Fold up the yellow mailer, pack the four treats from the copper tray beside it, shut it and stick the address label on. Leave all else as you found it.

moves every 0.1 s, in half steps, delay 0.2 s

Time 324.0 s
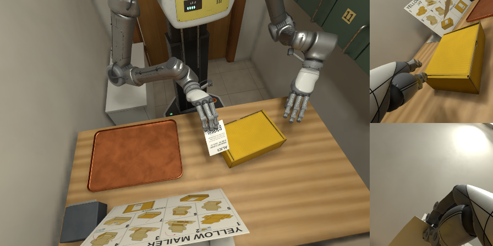C558 R517640330526554420517416449000t518546633i525558635m507560634r489553631e418653413 L596663367499600494543506590040t530396601i529345604m505334610r481344605e610645473

R602506536500494500500t495511496e585518494 L499506502503512499500
R583532525t495511495e564510492 L500508500504514500500
R560556512t495510496 L500506500504514500500
R533550503501498498500t495510496 L499504502
R510522502t495510496 L497500503500502500500
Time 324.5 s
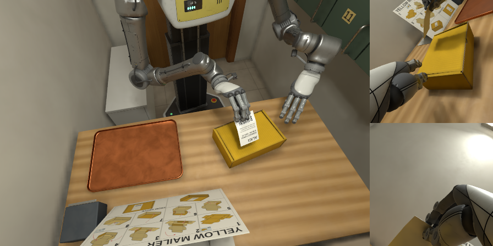C558 R542644338529554421519416450000t518547633i525558635m507560635r489553631e438658413 L596666367498600497554504584040t530396601i529345604m505334610r481344605e615642471

R497502503500498500500t495510496
Rt495510496
Rt495510496
Rt495510496
Rt495510496
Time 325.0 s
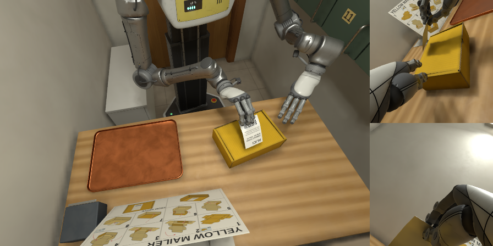C558 R545649338530553421519415450000t518547633i525558635m507560634r489553631e439658414 L596666367498600497555503583040t530396601i529345604m505334610r481344605e615642471

R496498500t495510496 L496498498
Rt495510496
Rt495510496
Rt494510496
Rt494510496
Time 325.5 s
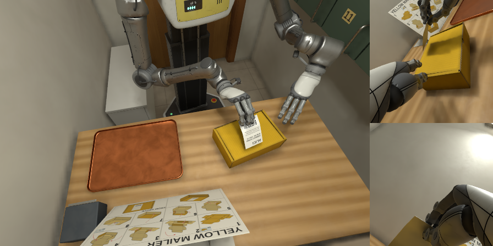C558 R545649338530554421519416450000t518547633i525558635m507560634r489553631e438658414 L596666367498600497555503583040t530396601i529345604m505334610r481344605e615642471

R497504501t494510496 L496498500
R497518503t494510496 L491500496
R495528507t494510496 L480504490500502500500
R495528507t494510496 L469506481
R494524508t494510496 L458506472
R493522512t494510496 L444506462
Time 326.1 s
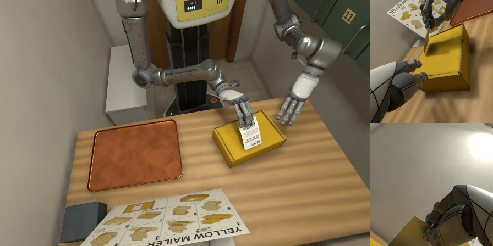C558 R544654338530553421519415450000t518547633i525558635m507560634r489553631e438658415 L593667365498600497556504583040t530396601i529345604m505334610r481344605e614644468

R491524518t494510496 L433508457e460522449
R489526521t494510496 L428510460e453524451
R489530521t494510496 L430512465
R491532522t494510496 L439516475
R492532518t494510496 L455524484
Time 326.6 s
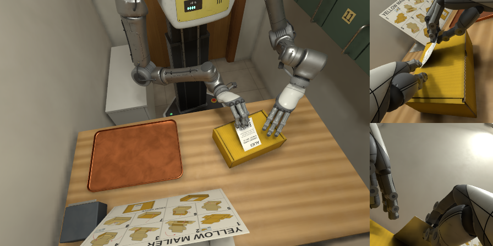C558 R543661343530553421519415450000t518547633i525558635m507560634r489553631e436658420 L576670354498600498556503583040t530396601i529345604m505334610r481344605e604649456

R495526513t494510496 L475536492
R496520509t494510496 L490544498
Rt494511496 L497548501
Rt494511496 L498544504
Rt494511496 L500536504r500501502
